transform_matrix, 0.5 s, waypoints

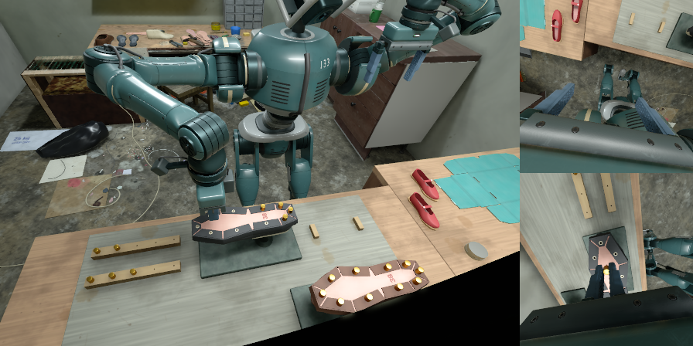R 464 -300 1082, 1 0 -100, -100 1 -1, 10. L 245 187 1261, 0 0 -100, 0 -100 0, 110. Base. Camera 775 -298 1541, -65 20 -73, 22 97 7
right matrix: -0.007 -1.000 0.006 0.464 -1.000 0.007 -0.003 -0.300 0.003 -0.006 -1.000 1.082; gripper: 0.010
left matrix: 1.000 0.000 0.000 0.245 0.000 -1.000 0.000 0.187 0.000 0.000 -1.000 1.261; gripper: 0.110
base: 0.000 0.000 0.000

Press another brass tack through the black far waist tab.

right matrix: -0.008 -1.000 0.009 0.484 -1.000 0.008 0.002 -0.193 -0.003 -0.009 -1.000 1.081; gripper: 0.000
left matrix: 1.000 -0.001 0.000 0.245 -0.001 -1.000 -0.001 0.187 0.000 0.001 -1.000 1.261
